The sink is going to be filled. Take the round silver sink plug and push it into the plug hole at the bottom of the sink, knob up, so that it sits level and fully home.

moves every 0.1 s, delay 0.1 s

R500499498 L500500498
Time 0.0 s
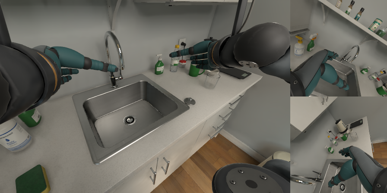C539 R532534347436537567576520561096t515488623i521606624m504606625r487607622l472604602e599533270 L469527313543542580588497453096t515512623i521394624m504394625r487393622l472396602e412522238

R501501499500499499500t500506501i500494501m500494500r500494500l500496502
R502503501501498497500t500511501i500489501m500488500r500488500l500491504
R504506503502495495500t500511501i500488501m500488500r500488500
R505509504502493492500t500512500i500488500m500488500r500488500
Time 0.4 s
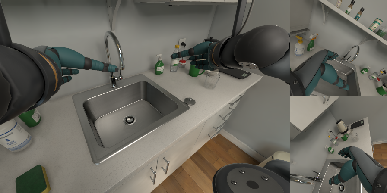C539 R533535348436539566575518563086t515496624i521597626m504598625r488598622l472598605e599534269 L469528313543542580588497453096t515512623i521394624m504394625r487393622l472396602e412522238

R507512506502491490500t500512500i500489500m500488500r500488500l501494503
R509515508503489488500t500512500i500489500m500488500r500488500l501490503 L499499498
R510516509504489486500t500513500i500489500m500488500r500488500l501485502
R510517509503489486500t500511500i500489500m500488500r500488500l500486501
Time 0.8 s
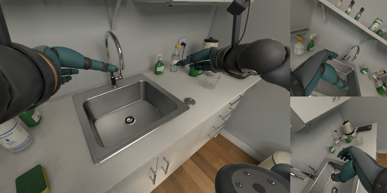C539 R536541351433547557566503575058t515510624i521583626m504583625r488583622l473588609e601536264 L469527313543542579588497453096t515512623i521394624m504394625r487393622l472396602e412522238

R510517509503488486500t500499500i500499500m500499500r500495500l500493500
R509517509503488486500t501510499i500494499m500497499r500496500l500495500
R509516509503488486500t500501500i500497500m500497500r500498500l500498500
R509516509503488486500t500504500i500496500l500497500
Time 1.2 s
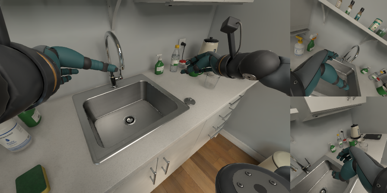C539 R540549356435559548551487585041t515519624i521575625m504576625r488574622l473577609e601537260 L469527313543542580588497453096t515512623i521394624m504394625r487393622l472396602e412522238

R509517509503489487500t500506499i500496500m500498500
R509517509504489487500t501521495i500489497m500495498l500499500
R509517509504488486500t500504500i500498500m500498500
R509516509503488486500t499494502i500504501m500500501
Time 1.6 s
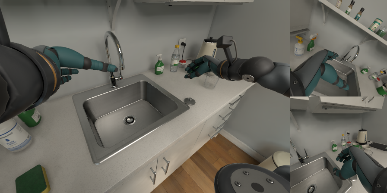C539 R545558360440570539530474592021t516532622i521566624m504571624r488573622l473575609e601535260 L469527313543542580588497453096t515512623i521394624m504394625r487393622l472396602e412522237

R508516509503488486500t499488502m500502501
R508517508504488486500
R509517508504488486500t500498500
R509516509503488485500
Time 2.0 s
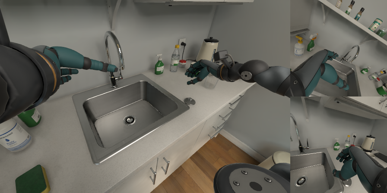C539 R549566365449580533507466594035t515522624i521572626m504572625r488573622l473575609e600536264 L469527313543542580588497454096t515512623i521394624m504394625r487393622l472396602e412522237

R508517509503488485500
R508517509504488486500
R508517508504488486500
R508517508503488486500
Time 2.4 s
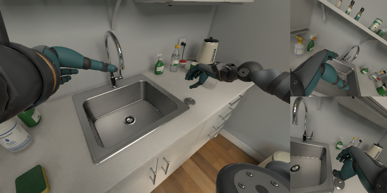C539 R553574369461588528482463591036t515522624i521572626m504572625r488573622l473575609e601543271 L469527313543542580588497453096t515512623i521394624m504394625r487393622l472396602e412522237

R508517508503488486500
R508517508504488486500
R508517509504488486500
R508517509503488486500
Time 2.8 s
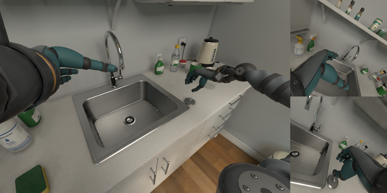C539 R557582373475593527458465584036t515522624i521572626m504572625r488573622l473575609e599548277 L469527313543542580588497453096t515512623i521394624m504394625r487393622l472396602e412522237

R508517508503488486500
R508518508504488486500
R507517508504488486500
R507516507503489487500
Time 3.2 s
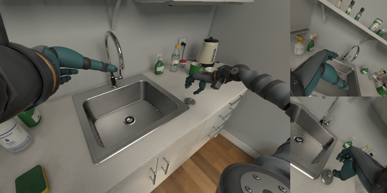C539 R562591378490596528437472572036t515522624i521572626m504572625r488573622l473575609e597550283 L469527313543542580588497453096t515512623i521394624m504394625r487393622l472396602e412522237

R506513505503491489500
R505509504502493492500
R503507502501495494500
R502505501501497496500
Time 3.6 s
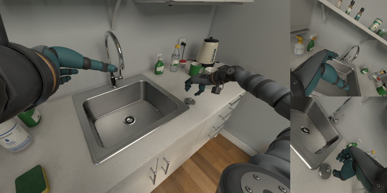C539 R565596381500595530424480562036t515522624i521572626m504572625r488573622l473575609e595552288 L469527313543542580588497453096t515512623i521394624m504394625r487393622l472396602e412522237

R501503500501498497500
hold
hold
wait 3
R500498497
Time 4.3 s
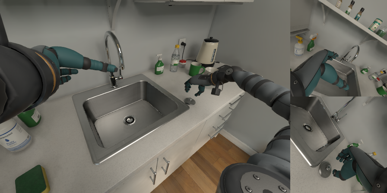C539 R565597381503595531422483560036t515522624i521572626m504572625r488573622l473575609e594552289 L469527313543542580588497453096t515512623i521394624m504394625r487393622l472396602e412522237

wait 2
R499499498
hold
R499501498
R500511499
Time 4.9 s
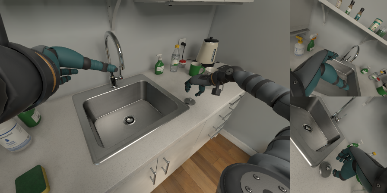C539 R565597381503595531422483560036t515522624i521572626m504572625r488573622l473575609e594552288 L469527313543542580588497453096t515512623i521394624m504394625r487393622l472396602e412522237

R500522499
R500524499
R501521499
R500514498
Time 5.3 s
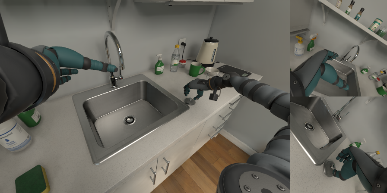C539 R565605381503595531422483560036t515522624i521572626m504572625r488573622l473575609e594552289 L469527313543542580588497453096t515512623i521394624m504394625r487393622l472396602e412522237

R499508498
R499504498
hold
Rt501499500
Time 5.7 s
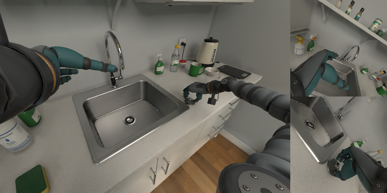C539 R566609382503595532422482560035t514522624i521572626m504572625r488573622l473575609e593553290 L469527313543542580588497453096t515512623i521394624m504394625r487393622l472396602e412522237

hold
Rt501502500i500496500m500497500r500497500l500498500
R499501499t501508500i500490499m500492500r500491500l500492500
Rt501511500i500487499m500488500r500488500l500488500
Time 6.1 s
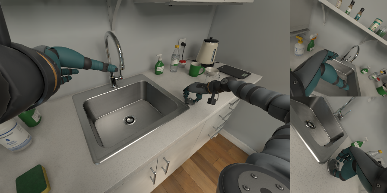C539 R566609382503595531422483561035t514522624i521572626m504572625r488572622l473574609e593553291 L469527313543542580588497453096t515512623i521394624m504394625r487393622l472396602e412522238

Rt501511500i500492500m500489500r500489500l500488500
Rt501510500i500499500m500495500r500494500l500495500
R499500498t501501500i500503500m500499500r500497500l500497500
Rt501504498i500497499m500499499r500496500l500496500
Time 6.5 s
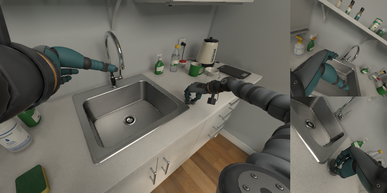C539 R566609382503595531422483560017t514530625i521562626m504561626r488560622l472562609e593553290 L469527313543542580588497454096t515512623i521394624m504394625r487393622l472396602e412522237

R499501498t502508497i500493499m500496498
R499501498t502513496i500491498m500495498
R499501498i499493498
Rt502513497i499493498r500499500l500499500
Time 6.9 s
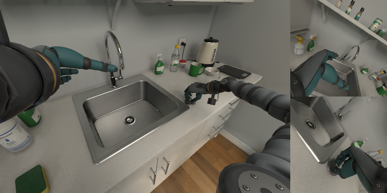C539 R566610381503595531422483560014t514531624i522560625m504560625r488556622l472558609e593553290 L469527313543542580588497453096t515512623i521394624m504394625r487393622l472396602e412522237

Rm501495499
Rm501495498
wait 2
R496492499
R491482499
R481472499500499501500t502508498i500495498m500496499
